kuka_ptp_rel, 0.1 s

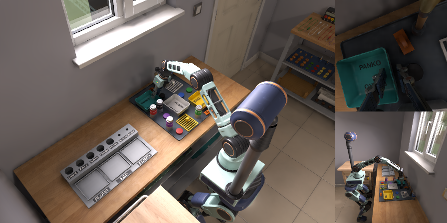R joints 15 56 -4 63 21 53 -24, 705 -133 44, 22 17 -96, -4 -98 -19, 28. Torso joints 309. Base. Camera -187 792 1364, 42 -50 -76, -74 -67 4

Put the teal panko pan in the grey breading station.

PTP_REL {A1 0.05, A2 0.06, A3 0.01, A4 -0.20, A5 0.01, A6 0.17, A7 0.02}
GRIP(0.0)
